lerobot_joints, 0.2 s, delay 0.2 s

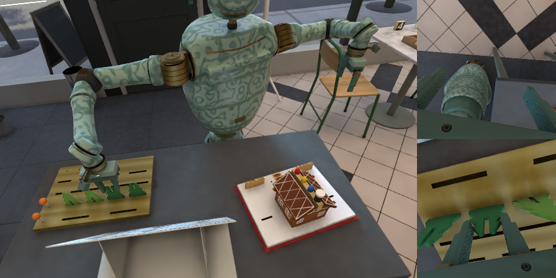R joints 99 115 -105 106 112 -90 38, 239 -604 67, 0 0 -100, -34 -94 0, 39. L joints 137 103 -112 132 146 -136 144, 298 433 200, 0 0 -100, 88 -48 0, 110. Torso joints 298. Base. Camera 869 -467 763, -67 28 -69, 45 89 -7
{"right_j1.pos": 98.5, "right_j2.pos": 115.0, "right_j3.pos": -105.1, "right_j4.pos": 106.5, "right_j5.pos": 112.2, "right_j6.pos": -89.8, "right_j7.pos": 38.4, "right_grip.pos": 36, "left_j1.pos": 137.3, "left_j2.pos": 102.8, "left_j3.pos": -112.2, "left_j4.pos": 132.0, "left_j5.pos": 146.0, "left_j6.pos": -136.3, "left_j7.pos": 144.1, "left_grip.pos": 100, "t1.pos": 298.0, "forward.pos": 0.0, "left.pos": 0.0, "turn_left.pos": 0.0}

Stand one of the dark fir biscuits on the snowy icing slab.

{"right_j1.pos": 97.6, "right_j2.pos": 115.5, "right_j3.pos": -102.3, "right_j4.pos": 107.3, "right_j5.pos": 113.9, "right_j6.pos": -92.2, "right_j7.pos": 39.5, "right_grip.pos": 33, "left_j1.pos": 137.3, "left_j2.pos": 102.8, "left_j3.pos": -112.2, "left_j4.pos": 132.0, "left_j5.pos": 146.0, "left_j6.pos": -136.4, "left_j7.pos": 144.1, "left_grip.pos": 100, "t1.pos": 298.0, "forward.pos": -0.1, "left.pos": 0.0, "turn_left.pos": 0.0}
